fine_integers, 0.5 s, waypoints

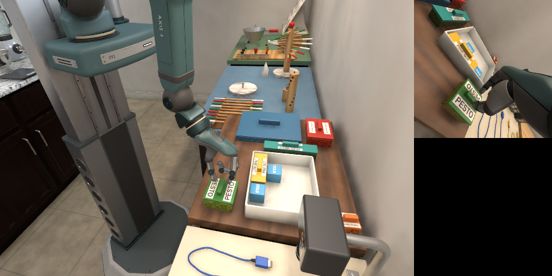R 493 -37 81, 9 -29 -95, 95 30 0, 12, tips 15 28 124, 15 66 125, 7 43 74. Base. Camera 746 -420 538, -49 65 -58, 83 56 -7
49316,-3704,8120,17064,23233,-2650,1186,1520,2792,12402,1520,6645,12514,661,4312,7413,0,0,0

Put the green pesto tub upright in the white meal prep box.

49270,-3944,7515,17070,23220,-2682,1204,1513,2898,12403,1513,6428,12512,657,4324,7442,-18,0,-1
